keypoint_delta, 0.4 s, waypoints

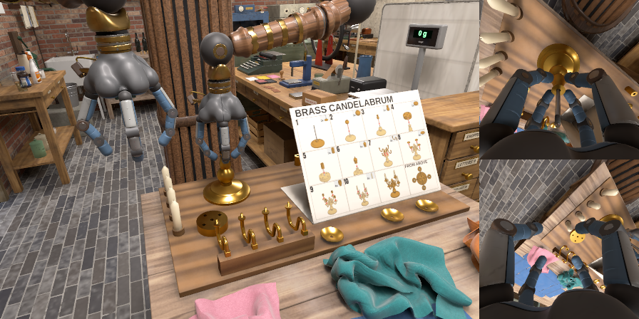R -226 239 584, 0 100 1, 94 0 35, 91, tips 0 -56 179, 56 0 179, 0 55 179, -55 0 179. L -60 370 797, 0 100 0, -14 0 99, 37, tips 0 28 179, 29 0 179, 0 -28 179, -28 0 179. Base. Camera 515, -2 44 90, 100 4 0

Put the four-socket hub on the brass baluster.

R555565522519499459482500537t500500500i500500500m500500500r500500500 L500499499500500506501500497t500500499i501500500m500499500r499500500 B500500500
